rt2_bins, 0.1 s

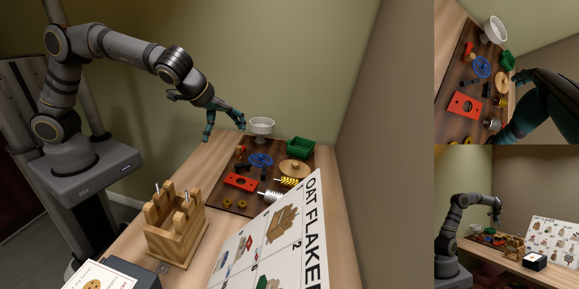R 550 218 193, 25 -8 -97, 32 95 0, 81, tips 12 -22 97, 18 101 97, 3 101 99. Base. Camera 816 -194 453, -50 70 -51, 82 57 -2

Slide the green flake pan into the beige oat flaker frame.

0 128 128 128 128 128 128 0 128 128 128 128 128 128 128 128 128 141 138 134
